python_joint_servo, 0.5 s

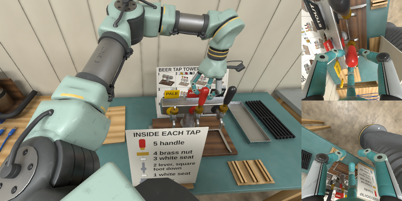R joints 120 55 -98 119 -107 118 63, 396 -260 369, 0 0 -100, -79 62 0, 35, tips 0 -25 147, 22 13 147, -22 13 146. L joints 114 35 -112 86 -101 101 -96, 552 222 311, 0 0 -100, -36 -93 0, 39, tips 0 28 147, 23 -16 146, -22 -16 146. Torso joints 389. Base. Head 45 42. Camera 86 59 671, 52 53 -67, 71 -71 0
right.servo_j([2.091, 0.952, -1.710, 2.083, -1.867, 2.054, 1.102])
right.gripper.move(0.035)
right.move_thumb(0.000, -0.025, 0.147)
right.move_index(0.022, 0.013, 0.147)
right.move_middle(-0.022, 0.013, 0.146)
left.servo_j([1.982, 0.610, -1.954, 1.499, -1.771, 1.759, -1.679])
left.gripper.move(0.039)
left.move_thumb(0.000, 0.028, 0.147)
left.move_index(0.023, -0.016, 0.146)
left.move_middle(-0.022, -0.016, 0.146)
torso.move(0.389)
base.move(0.000, 0.000, 0.000)
head.move(0.784, 0.732)

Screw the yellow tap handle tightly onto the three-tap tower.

right.servo_j([2.092, 0.950, -1.710, 2.083, -1.867, 2.054, 1.103])
right.move_thumb(0.000, -0.026, 0.147)
right.move_middle(-0.023, 0.013, 0.147)
left.servo_j([2.114, 0.681, -1.979, 1.511, -1.759, 1.883, -1.657])
left.gripper.move(0.046)
left.move_thumb(0.000, 0.031, 0.147)
left.move_index(0.027, -0.016, 0.146)
left.move_middle(-0.027, -0.015, 0.147)
